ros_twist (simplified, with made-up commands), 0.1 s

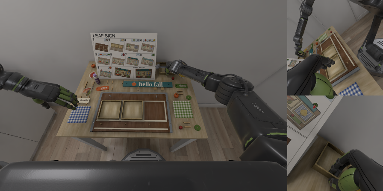R 700 -177 819, 17 -1 -99, 98 -9 17, 3, tips 15 35 124, 24 53 125, 7 53 125, -10 40 66, -22 39 59. L 317 362 990, 0 0 -100, 1 100 0, 96, tips 15 12 123, 21 -106 124, 4 -106 125, -13 -107 122, -28 -104 102. Base. Head 0 56. Camera 94 2 1408, 56 0 -83, 0 -100 0

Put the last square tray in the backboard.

right_twist: {linear: {x: 0.000, y: 0.000, z: 0.000}, angular: {x: 0.00, y: 0.00, z: 0.00}}
right_gripper: {position: 0.000}
right_thumb: {thumb_x: 0.010, thumb_y: 0.099, thumb_z: -0.040}
right_index: {index_x: -0.009, index_y: -0.050, index_z: -0.019}
right_middle: {middle_x: 0.000, middle_y: -0.051, middle_z: -0.020}
right_ring: {ring_x: 0.000, ring_y: 0.010, ring_z: -0.021}
right_little: {little_x: 0.008, little_y: -0.002, little_z: -0.017}
left_twist: {linear: {x: 0.000, y: 0.000, z: 0.000}, angular: {x: 0.00, y: 0.00, z: 0.00}}
left_gripper: {position: 0.096}
left_thumb: {thumb_x: 0.000, thumb_y: 0.000, thumb_z: 0.000}
left_index: {index_x: 0.000, index_y: 0.000, index_z: 0.000}
left_middle: {middle_x: 0.000, middle_y: 0.000, middle_z: 0.000}
left_ring: {ring_x: 0.000, ring_y: 0.000, ring_z: 0.000}
left_little: {little_x: 0.000, little_y: 0.000, little_z: 0.000}
cmd_vel: {linear: {x: 0.000, y: 0.000}, angular: {z: 0.00}}
head: {pan: 0.00, tilt: 0.00}
